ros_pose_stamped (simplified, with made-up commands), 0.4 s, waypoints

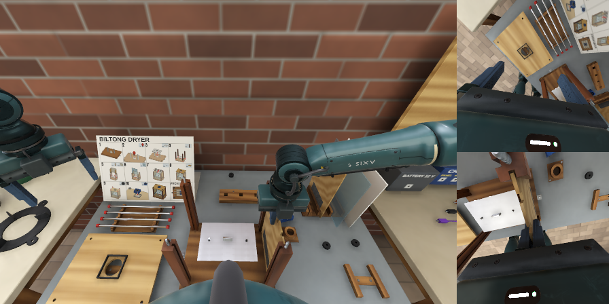R 374 -127 254, 0 0 -100, -2 -100 0, 4. L 390 389 372, 0 0 -100, 63 -77 0, 110. Base. Head 0 40. Camera 114 0 711, 77 0 -64, 0 -100 0
right_pose: {position: {x: 0.3743, y: -0.1270, z: 0.2536}, orientation: {x: 1.000, y: -0.008, z: -0.001, w: 0.002}}
right_gripper: {position: 0.0038}
left_pose: {position: {x: 0.3899, y: 0.3887, z: 0.3722}, orientation: {x: 0.942, y: 0.336, z: 0.002, w: 0.000}}
left_gripper: {position: 0.1100}
base: {forward: 0.0000, left: 0.0000, turn_left: 0.000}
head: {pan: 0.001, tilt: 0.698}

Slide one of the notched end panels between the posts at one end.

right_pose: {position: {x: 0.3746, y: -0.1271, z: 0.2535}, orientation: {x: 1.000, y: -0.008, z: -0.001, w: 0.008}}
right_gripper: {position: 0.0218}
left_pose: {position: {x: 0.3892, y: 0.3893, z: 0.3721}, orientation: {x: 0.942, y: 0.335, z: 0.002, w: 0.000}}
base: {forward: -0.0002, left: 0.0000, turn_left: 0.000}
head: {pan: 0.003, tilt: 0.698}
